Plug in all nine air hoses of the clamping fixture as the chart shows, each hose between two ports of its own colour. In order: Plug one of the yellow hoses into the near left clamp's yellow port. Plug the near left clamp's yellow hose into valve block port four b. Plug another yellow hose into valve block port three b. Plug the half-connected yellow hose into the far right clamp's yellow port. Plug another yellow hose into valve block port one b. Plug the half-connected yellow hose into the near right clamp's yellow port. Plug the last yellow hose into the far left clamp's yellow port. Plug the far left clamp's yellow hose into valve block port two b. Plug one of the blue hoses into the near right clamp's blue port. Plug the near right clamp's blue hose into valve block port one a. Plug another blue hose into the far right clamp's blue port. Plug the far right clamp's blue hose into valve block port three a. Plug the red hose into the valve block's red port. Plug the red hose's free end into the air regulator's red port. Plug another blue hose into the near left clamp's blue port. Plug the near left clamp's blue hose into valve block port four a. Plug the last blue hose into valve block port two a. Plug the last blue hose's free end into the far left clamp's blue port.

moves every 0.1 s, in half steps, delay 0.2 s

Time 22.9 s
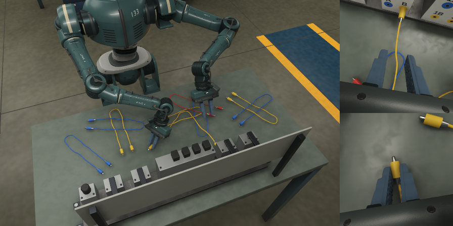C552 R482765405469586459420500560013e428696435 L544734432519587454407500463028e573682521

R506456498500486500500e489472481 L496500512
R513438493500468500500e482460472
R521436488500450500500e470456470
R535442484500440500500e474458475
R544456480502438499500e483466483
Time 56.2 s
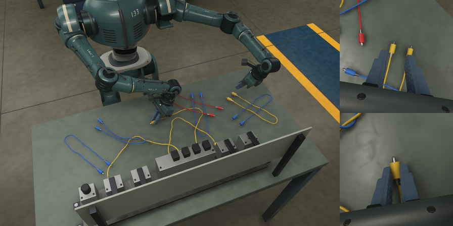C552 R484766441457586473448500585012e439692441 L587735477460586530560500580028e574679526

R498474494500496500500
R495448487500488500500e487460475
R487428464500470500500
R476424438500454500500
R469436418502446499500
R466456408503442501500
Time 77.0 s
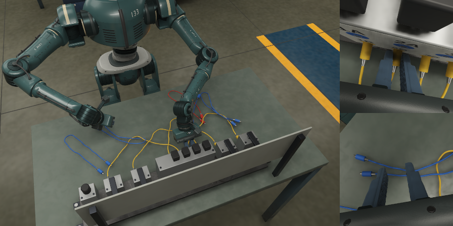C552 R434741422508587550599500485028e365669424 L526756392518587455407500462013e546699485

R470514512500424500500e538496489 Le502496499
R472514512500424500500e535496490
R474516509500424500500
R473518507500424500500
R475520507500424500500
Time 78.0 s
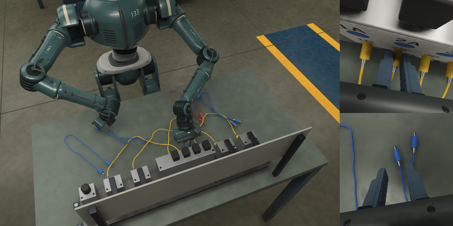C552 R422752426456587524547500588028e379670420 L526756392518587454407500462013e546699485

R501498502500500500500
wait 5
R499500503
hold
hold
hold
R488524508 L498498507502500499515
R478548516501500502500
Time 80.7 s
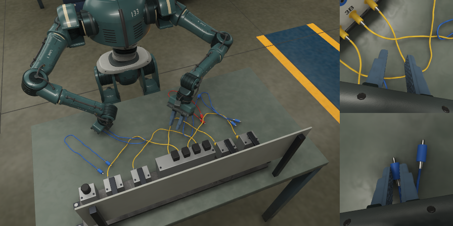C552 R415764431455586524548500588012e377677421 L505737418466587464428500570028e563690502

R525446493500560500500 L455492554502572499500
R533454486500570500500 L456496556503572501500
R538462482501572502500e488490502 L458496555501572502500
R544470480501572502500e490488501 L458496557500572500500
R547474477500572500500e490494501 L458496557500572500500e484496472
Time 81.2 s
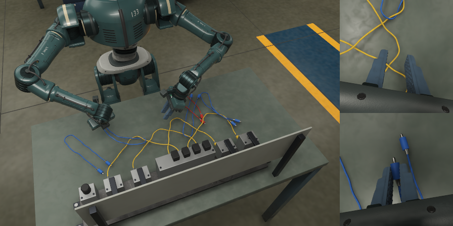C552 R422752428473586543585500553012e372672422 L494735433451587492485500599028e562690500

R546482475500572500500e483502506 L457498558502572499500
R546484473500574500500e484500503 L455498560502572499500
R545492476500572500500e485500505 L455504565500570500500
R548490473500574500500e480500505 L455504566500568500500
R547490471498574501500e479498507 L457500558500552500500
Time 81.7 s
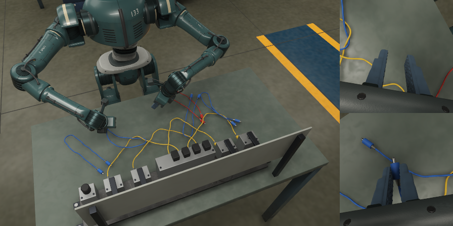C552 R434747421504586551599501490012e368672423 L483735449456587523548500588028e557690492

R544498470498574501500e479504507 L462506549502534499500
R544496468499572498500e481494507 L479498524500516500500
R542502468500574500500e485494505 L493504511
R543498466500574500500e489490504 Le500506500
R543500466500572500500e494486500
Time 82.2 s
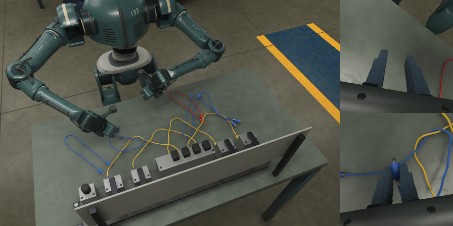C552 R445746414532586539577500436012e365671424 L476735459465587534570500571028e553690488

R539502465500572500500 Le503506501
R538500463501574502500e507480495
R538502463498574501500e517478494
R536510464501574502500e535470490
R536506462500570500500
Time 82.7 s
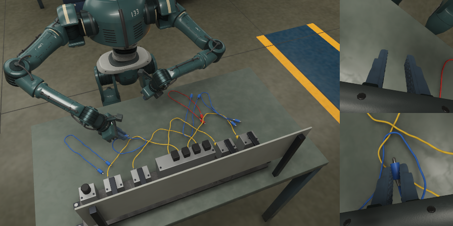C552 R456746404549587508515500401012e365667424 L476735459464587534570500572028e553691488

R532506463500566500500e547468490
R530506464500566500500e545490490
R529508462500568500500e539522491
R530512460501570502500e537538491
R531514455500574500500e552536490
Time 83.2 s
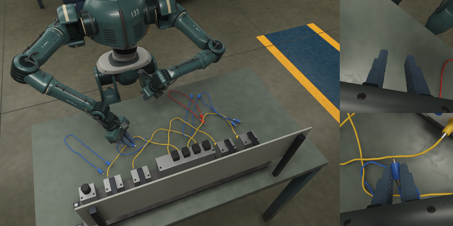C552 R464748394545587479457501410012e377662421 L476735459464587534570500572028e553691488

R531516455498574501500e567526491
R530520453498574501500e577528496 Le500502500
R528524454500564500500e577530501
R523522458499546498500e563528504
R515520471500526500500
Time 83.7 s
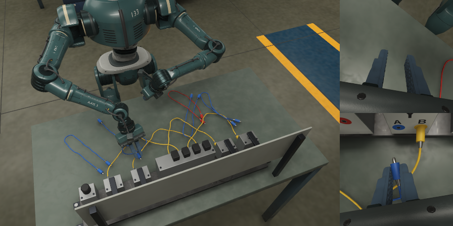C552 R472752382524587456412500453012e394671420 L476735459464587534570500572028e553691488

R506510487500510500500
hold
R500500500
hold
hold
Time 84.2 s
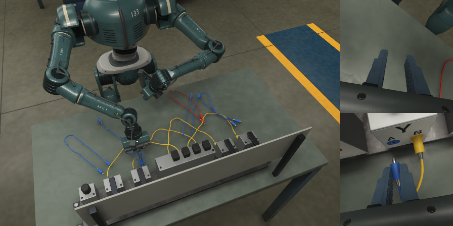C552 R474755379519587454407501463012e399673420 L476735459464587534570500572028e553691488

hold
hold
hold
R501500497
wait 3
R500502489500502500500 L497500499501500502500
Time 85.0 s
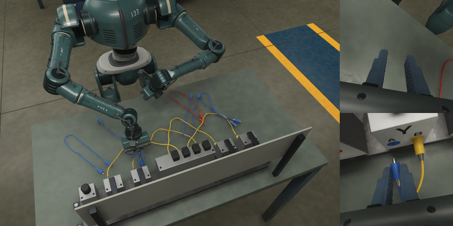C552 R474755378519587454407501463012e399674420 L476735459464587534570500572028e553691488

R501504478 L497500499503500501500
R505504477500502500500
R506502481
R505500483
R505500485
R507500485
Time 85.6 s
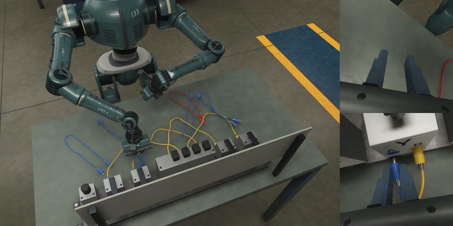C552 R475756374518587454407500465012e401675421 L475735458464586535570500572028e552691488

R508500480
R510500475
R511500471
hold
hold
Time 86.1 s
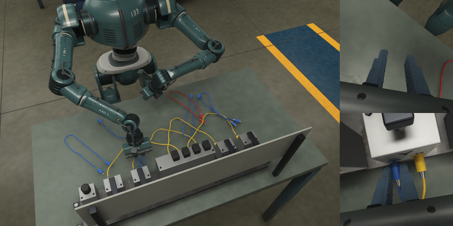C552 R476756371517588455406500465012e404677421 L475735459464586535570500571028e552691488

hold
R508498480
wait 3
R507498483
R502498493
R499498504
R498498507
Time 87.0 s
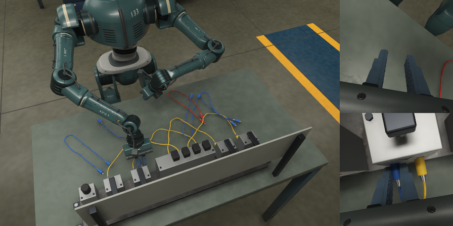C552 R476756371517588455406500465012e404677421 L475735459464586535570500572028e552692488

R498498507
hold
hold
hold
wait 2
L499498503
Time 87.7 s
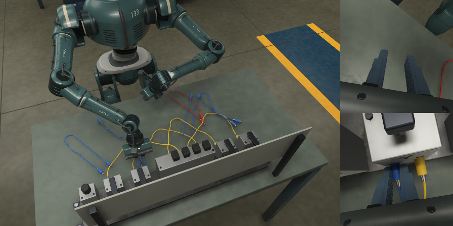C552 R476756371518586453407501465012e403676421 L475735458464586535570500572028e552691488

hold
hold
hold
R498498507500500500516
hold
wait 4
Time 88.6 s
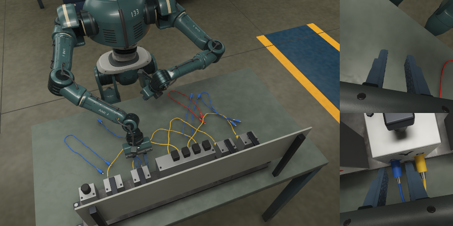C552 R476755372518586453407501464028e402676421 L475735459464586535570500572028e552691488

R494488506e497484497
R486466515501498502500
R467442522500490500500
R442430529500482500500
R416430525500476500500 L485502495
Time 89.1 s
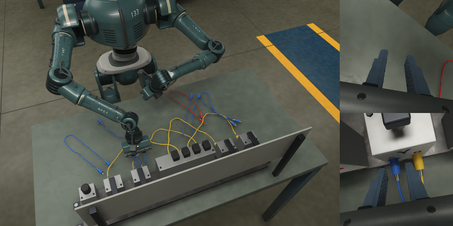C552 R474751374518587454407500463028e397671420 L475735459464586535570500572028e552691488

R400442522500470500500e375452512 L461502484
R391460515500468500500e371464524 L431506473
R387474510503468501500e377476535 L406508461
R383482505503468501500 L391512455
R382488503500468500500 L386516453e398504438
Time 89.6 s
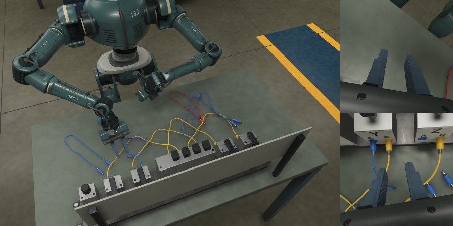C552 R451737380529586459418500443028e366660424 L466736455464586536570500571028e542693479

R382494501500468500500 L387520455e395500448
R383498499500470500500 L387524455497500499500
R393502497500476500500 L389532456
R414504496500484500500 L394542457
R444504496 L413552463498500501500
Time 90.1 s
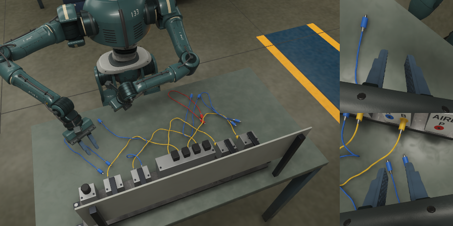C552 R421734380539586468437500423028e339662439 L436741443465586536570499571028e514694466

R474504498 L443556476
L470544487
L490524495
hold
hold
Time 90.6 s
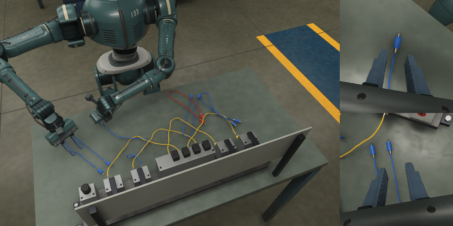C552 R411735380540586470441500420028e335663443 L420752437465587536570500571028e496697466

hold
L500500500
hold
R500500500500498500500 L499500498
hold
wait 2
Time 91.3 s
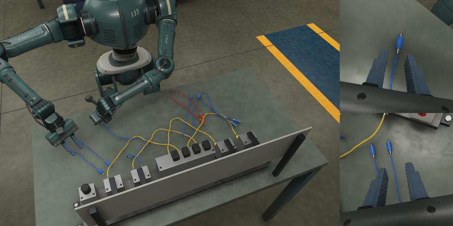C552 R411735380540586470441500419028e335663443 L420753436464587535570500571028e496697466

L495522515503502501500
L486544528503502503500
L483552529503502503500
L482544521e489516510
L486534513
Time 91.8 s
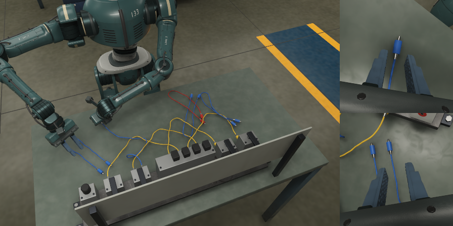C552 R411735380540587470441500419028e335663443 L417759441463585537571500570028e495702468

L489524510
L494514506
L499506503500500500472
L500502500
hold
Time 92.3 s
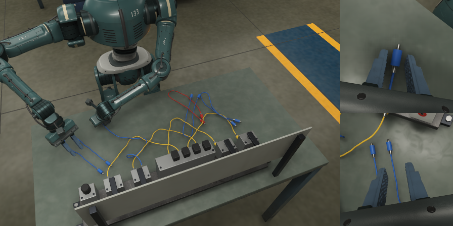C552 R411735380540587470441500419028e335663443 L415765443463585537571500570023e492704469

hold
hold
hold
L502496499500498500500
L508474497500494500500
L517450494500486500500
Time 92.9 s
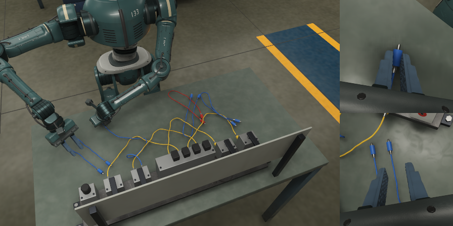C552 R411735380540587470441500419028e335663443 L415765443463585537571500571013e492704469

L542432485498468501500
L567430479498450501500
L584436473501440502500
L588450473503436501500e619482524
L591462470500434500500
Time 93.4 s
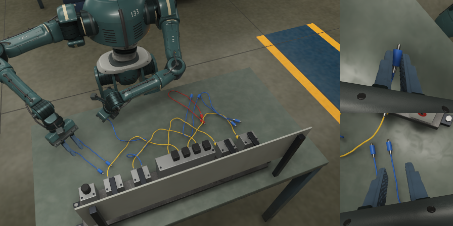C552 R411735380541586470441500419028e335663443 L428750439453586522544501590013e515700469

L594470471500434500500
L596474471500434500500
L594478471500434500500
L595480469500432500500
L593486470500432500500
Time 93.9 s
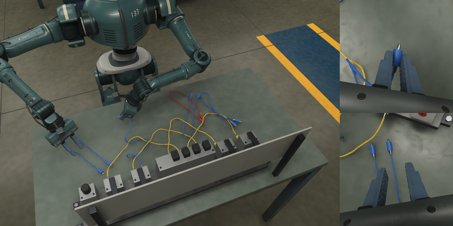C552 R411735380541586470441500419028e335663443 L452741431449586492487501599013e541696479

L596488471502430499500
L596488471502432499500e546486541
L598490470500430500500e541486539
L598492470500430500500
L600494471500432500500
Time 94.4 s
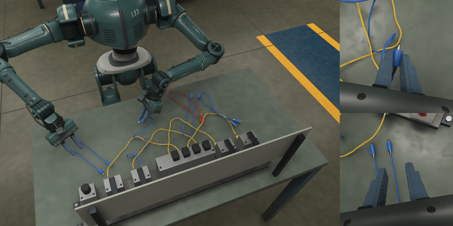C552 R411735380541586470441500419028e335663443 L476738423463586465432500573013e554693491

L602496471500432500500
L605498472500432500500
L605500472499432498500
L606502469501434497500
L609506466500436500500
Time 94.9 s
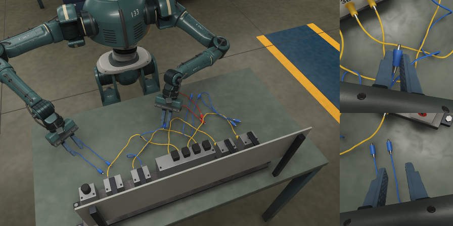C552 R411735380541586470441500419028e335663443 L503737415489586450402500521013e559693498

L608510464500438500500e499496498
L606516463500442500500e494496489
L584518462499456498500
L560522466499472498500
L531514479500488500500
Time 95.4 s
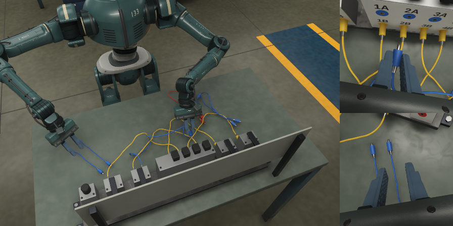C552 R411735380540586470441500419028e335663443 L529740405515587453405500469013e559693496

L510506492500496500500
hold
hold
R514516497 L506502492
R530534494 L514504485
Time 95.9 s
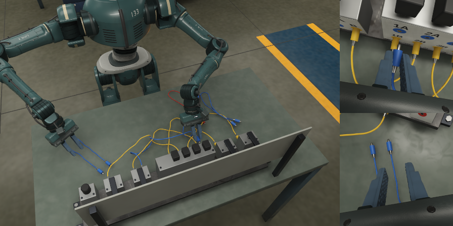C552 R411735380540587470441500419028e335663443 L533742402519587453407500463013e557694495

R543556489 L512502481
R549568487e553510456 L509500482
R540566492500498500500 L505498485
R526550495 L507500485
R512528498 L507500483
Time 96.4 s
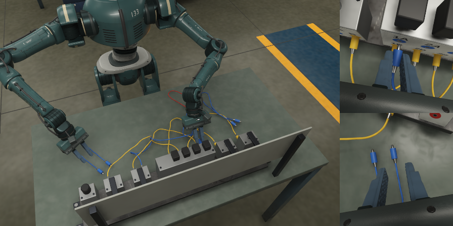C552 R421749377541587471442500419028e346666434 L536743398518587454407500463013e556694493

R504510499 L507500478
L509500476
L510500473
L510500473
hold
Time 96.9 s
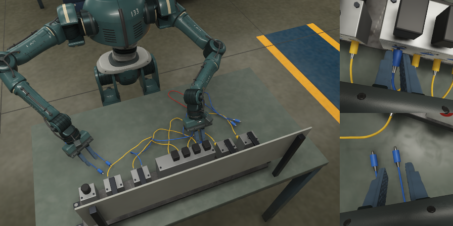C552 R422752378541586471442500418028e348667433 L537743396518587455407500463013e554693490

hold
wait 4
L507500483
L502500493
L497500503
L496498506
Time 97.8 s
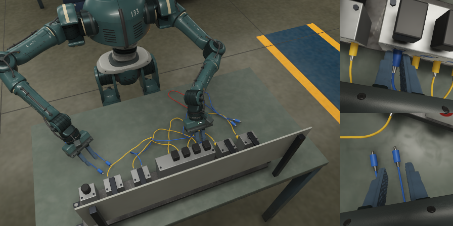C552 R422752377541586471442500419028e348667433 L537743396518587455407500463013e554694490

L496498506
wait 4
R499498503
hold
hold
hold
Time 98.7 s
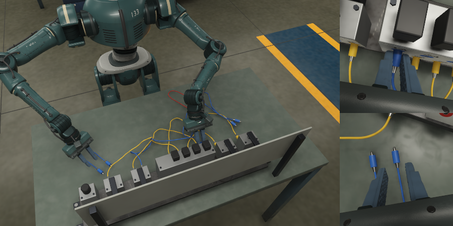C552 R422752377541587471442500419028e348667433 L537743396519586453407500463013e555694491

R511524496499504498500 L496498506502500499515
R520548491499506496500
R525556487
R522546484 L501498504
R517532488 L498480513
R510522492 L497460527
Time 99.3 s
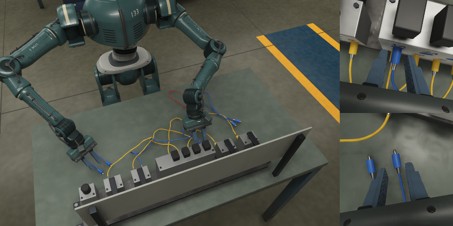C552 R426761375541586469440500420028e354673429 L536743397519586454407501463028e555694492

R504512494 L497446552e536476536
R503506497500500500472e509498495 L501448576501500502500e547472556
L510462594
L515478603
L520498605500500500500
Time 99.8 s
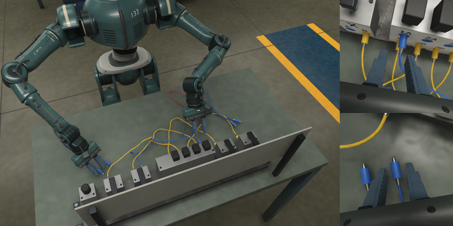C552 R428765373541586469440500420019e357674427 L536732409519586453407500464028e564689502

L521510603
L520516586
R500496500 L516516564
R504474499500506500500 L509510533
R511450500500514500500
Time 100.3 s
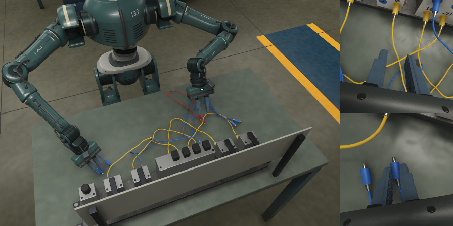C552 R428765373541586469440500420012e357674427 L541732434519586453407500463028e572687524

R529438503501530502500e496480501 L501502502
R545438501501544502500e516492492
R566456496501554502500e553498477
R581480489501560502500
R574510481500548500500
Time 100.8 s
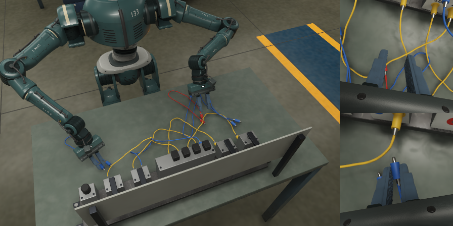C552 R435752374532586461422500437012e361670426 L542733437519586453407500463028e572686525

R554524473500532500500
R526522478500516500500
R509510490
hold
hold
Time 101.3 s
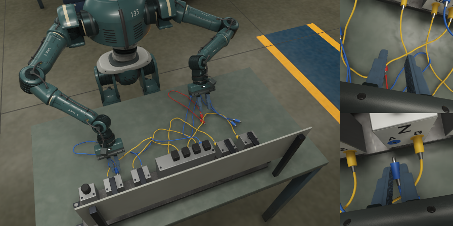C552 R449755369518587453407500464012e377675421 L542733437519587453407500463028e572686525

hold
hold
R499500498
hold
hold
hold
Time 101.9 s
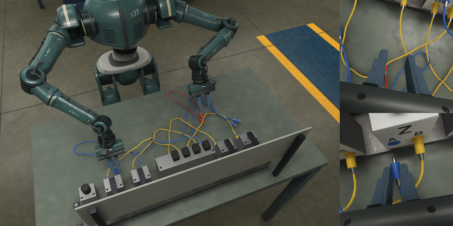C552 R449755368518587453407500463012e377675421 L542733437519587453407500463028e572686525

R500504489502500499500
R501506478
R503504478
R507500483
R505500485
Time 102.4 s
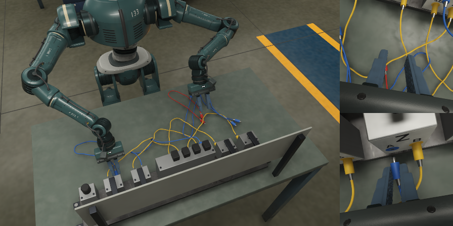C552 R449756365518587454407500463012e378675421 L542733437519587453407500463028e572686525

R505500485
R507500483
R509500478
R510500475
R511500471
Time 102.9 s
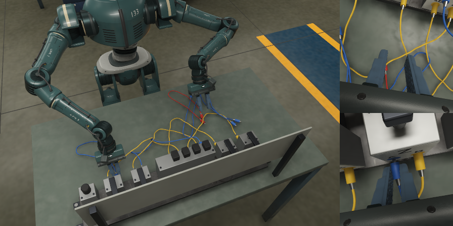C552 R450756362518588455407500464012e381676421 L542733437519586453407500463028e572686525

R512500473
hold
hold
hold
R504498492e499494498
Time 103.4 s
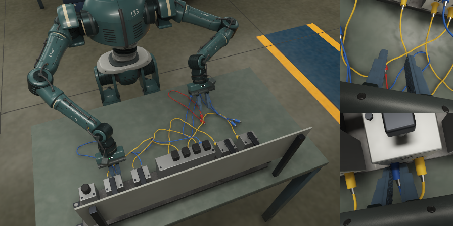C552 R450756361517588456407500464012e383677421 L542733437519586453407500463028e572686525

R499498503e489490500
R498498505
hold
hold
hold
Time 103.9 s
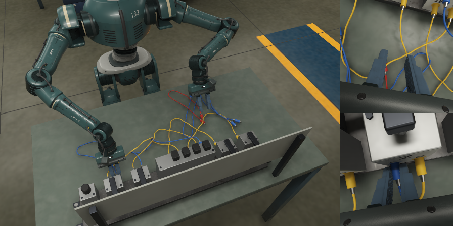C552 R450756361518587454407500463012e381676420 L542733436519587453407500463028e572687525

R499498504500500500516
hold
hold
hold
R499498503
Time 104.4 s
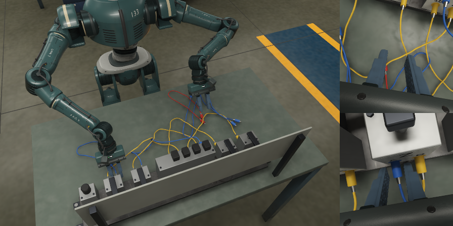C552 R450755362519587454407500463028e381676421 L542733437519586453407500463028e572686525

R495478515500502500500
R485458531500504500500
R473446556500512500500
R461452582501520502500e446464510 Le500498500
R453476597500526500500e447476512
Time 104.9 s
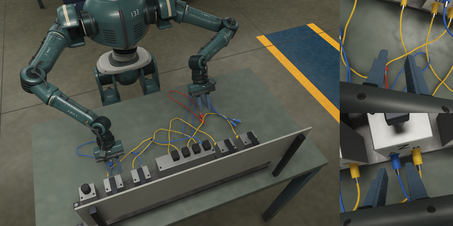C552 R447749368517587453406500467028e375671421 L542733437519587453407500463028e572687525

R453508597500526500500
R462536575500520500500
R479546543500510500500
R490536520501504502500
hold
